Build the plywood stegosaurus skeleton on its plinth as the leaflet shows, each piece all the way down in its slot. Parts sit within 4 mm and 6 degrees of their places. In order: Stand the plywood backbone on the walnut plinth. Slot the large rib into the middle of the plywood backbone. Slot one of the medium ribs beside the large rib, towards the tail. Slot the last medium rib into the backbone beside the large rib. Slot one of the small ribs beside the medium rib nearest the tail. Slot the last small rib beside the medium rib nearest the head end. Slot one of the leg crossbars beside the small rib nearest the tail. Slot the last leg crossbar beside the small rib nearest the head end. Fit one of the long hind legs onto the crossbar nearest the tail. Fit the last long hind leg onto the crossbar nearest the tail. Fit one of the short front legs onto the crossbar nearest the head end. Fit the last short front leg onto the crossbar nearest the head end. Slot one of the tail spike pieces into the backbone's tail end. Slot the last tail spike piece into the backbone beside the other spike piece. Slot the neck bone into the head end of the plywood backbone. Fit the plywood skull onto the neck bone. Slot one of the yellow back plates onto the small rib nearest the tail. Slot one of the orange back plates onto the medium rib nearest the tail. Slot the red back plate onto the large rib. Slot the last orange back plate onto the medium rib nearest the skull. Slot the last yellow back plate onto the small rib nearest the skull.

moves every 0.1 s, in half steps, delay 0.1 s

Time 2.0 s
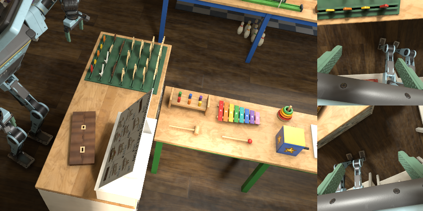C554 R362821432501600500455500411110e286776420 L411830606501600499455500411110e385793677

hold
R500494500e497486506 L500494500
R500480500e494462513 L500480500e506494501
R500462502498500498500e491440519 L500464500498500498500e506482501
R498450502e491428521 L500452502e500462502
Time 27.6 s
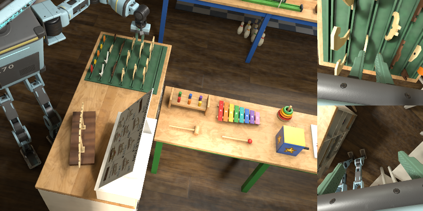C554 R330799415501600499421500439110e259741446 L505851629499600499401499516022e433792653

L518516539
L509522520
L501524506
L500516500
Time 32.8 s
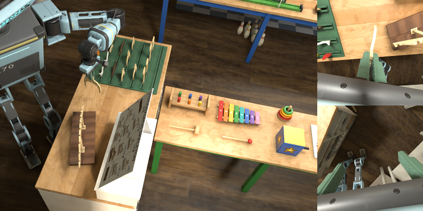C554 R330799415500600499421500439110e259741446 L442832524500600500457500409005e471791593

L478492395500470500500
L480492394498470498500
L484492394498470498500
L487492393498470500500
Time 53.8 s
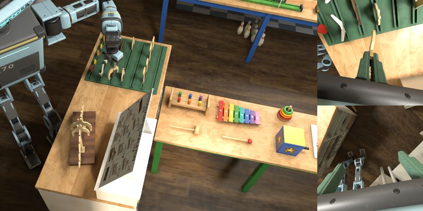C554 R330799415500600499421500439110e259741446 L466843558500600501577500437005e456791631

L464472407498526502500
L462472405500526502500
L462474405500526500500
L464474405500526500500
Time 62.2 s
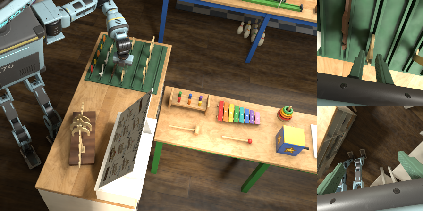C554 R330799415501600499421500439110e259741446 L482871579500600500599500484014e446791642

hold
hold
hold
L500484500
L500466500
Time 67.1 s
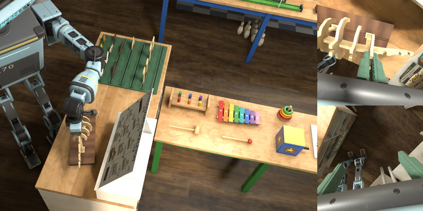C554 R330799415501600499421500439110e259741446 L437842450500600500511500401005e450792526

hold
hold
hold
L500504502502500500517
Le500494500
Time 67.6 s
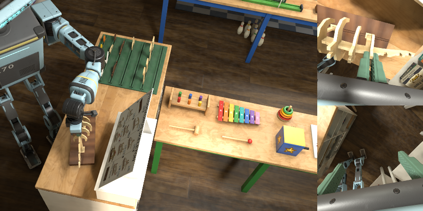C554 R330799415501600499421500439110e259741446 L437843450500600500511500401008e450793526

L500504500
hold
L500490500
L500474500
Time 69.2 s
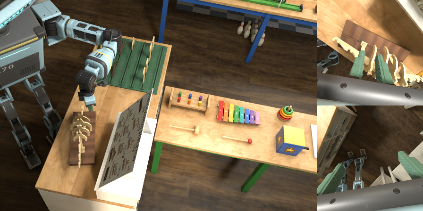C554 R330799415501600499421500439110e259741446 L448836490501600500536499407022e470790563

L530514604502480502500e516504606
L528514602500482502500e509502611
L528514602500482500500e501504609
L528516604502480500500e493506608
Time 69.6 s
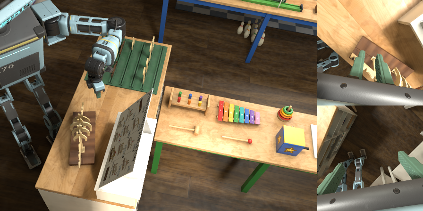C554 R330799415501600499421500439110e259741446 L455839512500600499549499413022e472791587

L528512602502480500500
L528514602502480500500
L530514602500482500500
L530514602500482500500
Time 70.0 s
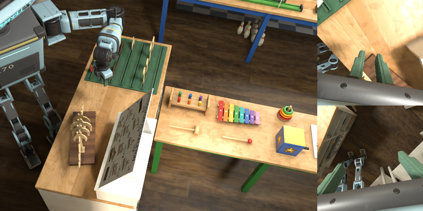C554 R330799415501600499421500439110e259741446 L461842535500600500561499421022e467792611

L529514600502480500500
L529514600502480500500
L529514600500482500500
L528514602500482500500
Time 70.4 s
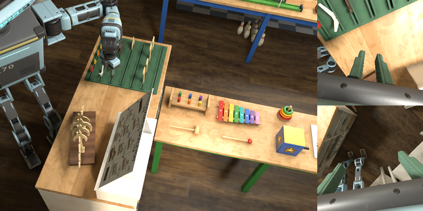C554 R330799415501600499421500439110e259741446 L468845557500600500572499431022e455792633

L528514602502480500500e433500577
L528514602500480500500
L531514600500480500500
L530514602502480500500
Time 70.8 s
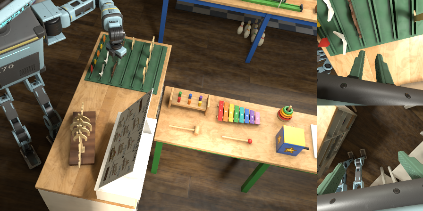C554 R330799415501600499421500439110e259741446 L474848580500600500582500442022e439791648

L530514602502482500500
L528514602500482500500e442498535
L529514600500480500500e447502530
L528514602500480500500e454502523
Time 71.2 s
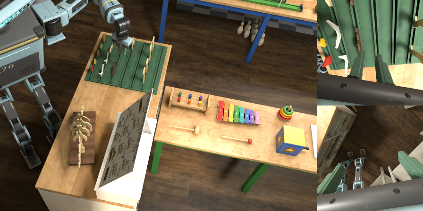C554 R330799415501600499421500439110e259741446 L480851602500600499589500455022e427790656

L528514602502482500500e461500518
L531514600502482498500e470500513
L531514600500480498500e476500510
L528514602500480500500e483502507
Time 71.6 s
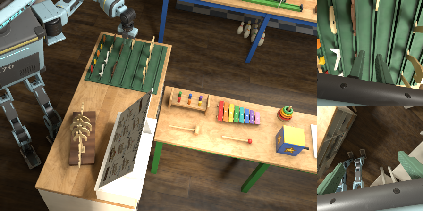C554 R330799415501600499421500439110e259741446 L487854624500600500595500468022e419790660

L527514597502482500500e489504504
L526514589502484500500
L523516572500486498500
L516520551500490498500
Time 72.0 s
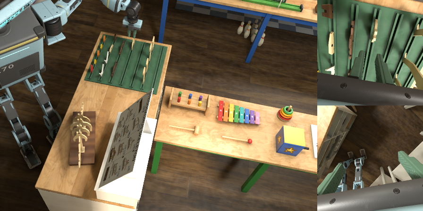C554 R330799415501600499421500439110e259741446 L492858644500600499598500481022e418791660

L509522530502494500500
L504524511
L500520500
L500510500500500498500
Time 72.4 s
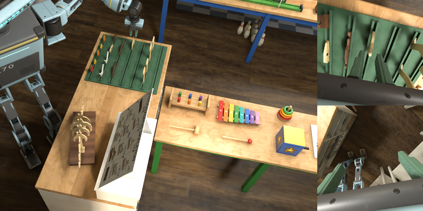C554 R330799415501600499421500439110e259741446 L494863648500600500599500483022e420792660

hold
hold
hold
L502510500
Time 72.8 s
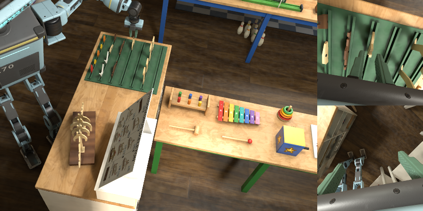C554 R330799415501600499421500439110e259741446 L493863648500600500599500483022e419792660

L502520500
L502526500
L500528500e502514498
L500524500
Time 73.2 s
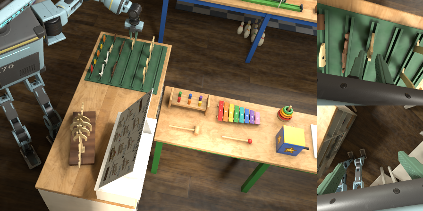C554 R330799415500600499421500439110e259741446 L494868648500600500599500483022e420794659

L500520500
hold
hold
L500500500
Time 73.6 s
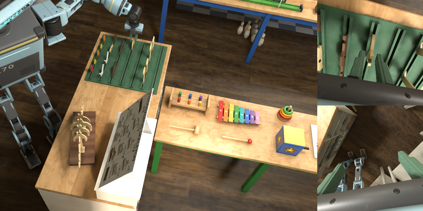C554 R330799415501600499421500439110e259741446 L494871648500600500599500483022e421795659

L500500500500500500478
hold
hold
hold
hold
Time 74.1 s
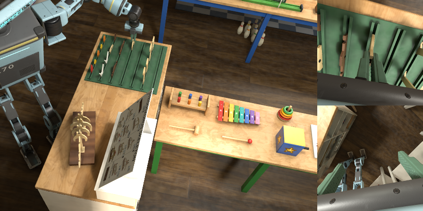C554 R330799415501600499421500439110e259741446 L494871648500600500599500483005e421795659

hold
L500484500
L500468498
L496464489500502500500
L488466472500506500500
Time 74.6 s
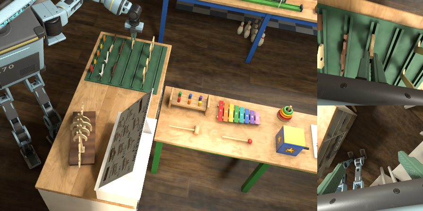C554 R330799415500600499421500439110e259741446 L494867647500600500599500483005e420793660

L478470444500514500500
L470472418500518502500e489494504
L464476405500522502500e493498503
L463478401498522500500
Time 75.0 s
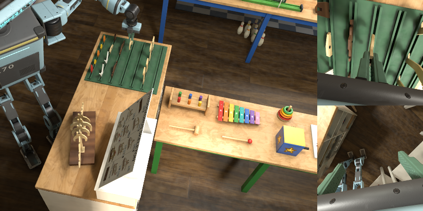C554 R330799415501600499421500439110e259741446 L489860633500600500596500472005e418791660

L463478401498522502500
L463478401500524502500
L463478401500524500500e526502490
L461478401498522500500e530506487
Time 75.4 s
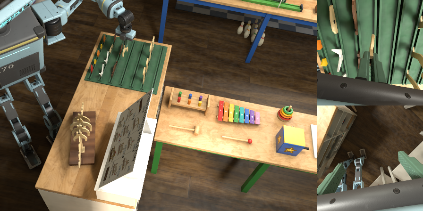C554 R330799415500600499421500439110e259741446 L480855612500600501590500456005e422790659

L463478401498522502500e542504480
L463480403500522502500e551502474
L465478401500522500500e558504467
L463478401500524500500e563504459
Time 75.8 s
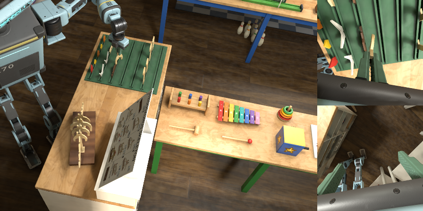C554 R330799415500600499421500439110e259741446 L472850590500600500581500441005e432790653

L463478401498524502500e566504454
L463478401498522502500e572504441
L463478401500522500500e576504431
L463480401500524500500
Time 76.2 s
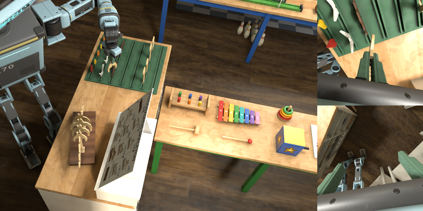C554 R330799415501600499421500439110e259741446 L464845568500600500569500428005e448791641

L463480401500524500500
L463478401500522500500
L463478401500522500500
L463478401498522502500e552494391
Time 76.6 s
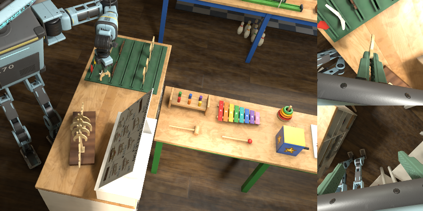C554 R330799415500600499421500439110e259741446 L456841546500600501556500417005e463792619

L463478401498522502500
L463478401500524500500
L463480401500524500500
L463482401498522500500
